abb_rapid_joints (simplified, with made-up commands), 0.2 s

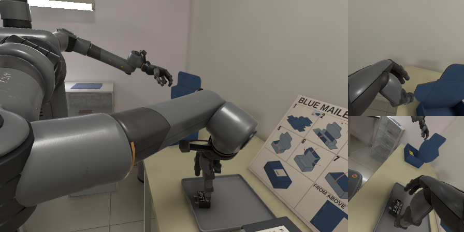R joints -30 78 22 124 106 -61 -47, 404 -365 73, 1 1 -100, 49 87 1, 74, tips 16 1 124, 28 92 125, 6 92 125, -13 40 66. L joints 73 87 -93 86 -12 28 162, 659 279 201, 6 -74 -67, -100 -8 0, 35, tips 17 -21 123, 26 -72 125, 6 -72 125, -13 -40 67. Torso joints 623. Base. Camera 74 -711 407, 52 79 -32, 84 -53 4
T_ROB_R: MoveAbsJ [-30.2,78.1,22.3,124.5,105.7,-61.3,-46.8], v10, fine, tool0;
T_ROB_R: g_MoveTo 74.2;
T_ROB_R: Set_thumb [16.3,1.0,123.7];
T_ROB_R: Set_index [27.6,91.5,125.0];
T_ROB_R: Set_middle [5.6,92.0,124.6];
T_ROB_R: Set_ring [-13.1,39.9,66.4];
T_ROB_L: MoveAbsJ [72.8,87.2,-93.3,85.7,-11.8,27.7,162.3], v10, fine, tool0;
T_ROB_L: g_MoveTo 34.6;
T_ROB_L: Set_thumb [16.5,-21.1,123.5];
T_ROB_L: Set_index [25.8,-72.2,124.7];
T_ROB_L: Set_middle [5.6,-72.2,124.8];
T_ROB_L: Set_ring [-13.1,-40.3,67.0];
Set_torso [623.2];
Set_base [0.0,0.0,0.0];

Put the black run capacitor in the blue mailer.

T_ROB_R: MoveAbsJ [-30.1,78.0,21.4,124.4,104.9,-60.8,-46.2], v20, fine, tool0;
T_ROB_R: g_MoveTo 73.6;
T_ROB_R: Set_thumb [16.9,2.0,123.7];
T_ROB_R: Set_index [27.3,91.7,125.0];
T_ROB_R: Set_middle [5.6,90.5,124.6];
T_ROB_R: Set_ring [-13.3,40.6,65.8];
T_ROB_L: MoveAbsJ [72.9,87.3,-93.3,85.8,-11.9,27.7,162.4], v10, fine, tool0;
T_ROB_L: Set_thumb [16.7,-21.2,123.5];
T_ROB_L: Set_index [25.5,-72.4,124.7];
T_ROB_L: Set_middle [5.6,-72.4,125.0];
T_ROB_L: Set_ring [-13.2,-40.3,67.1];
